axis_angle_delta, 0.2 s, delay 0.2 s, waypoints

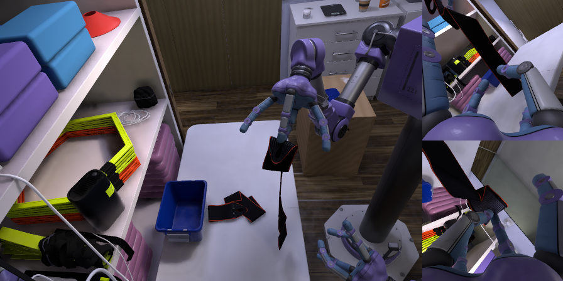R 673 -110 575, 76 44 -47, 41 23 88, 0, tips 0 -11 181, 116 0 177, -1 8 183, -116 0 177. L 645 79 234, 17 -97 16, -98 -18 0, 34, tips 0 27 179, 145 0 159, 0 -26 179, -145 0 159. Camera 1078 303 1140, -30 -66 -69, -83 54 -15

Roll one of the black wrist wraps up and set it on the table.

right position: 0.1 0.8 8.9; rotation: -0.17 0.83 -0.53 3.1; thumb: 0.0 2.6 -1.7; index: 0.0 0.0 0.0; middle: 0.1 -3.7 -2.5; ring: 0.0 0.0 0.0
left position: 0.0 0.0 0.0; gripper: 3.4; thumb: 0.0 0.0 0.0; index: 0.2 0.0 -0.1; middle: 0.0 0.0 0.0; ring: -0.2 0.0 -0.1
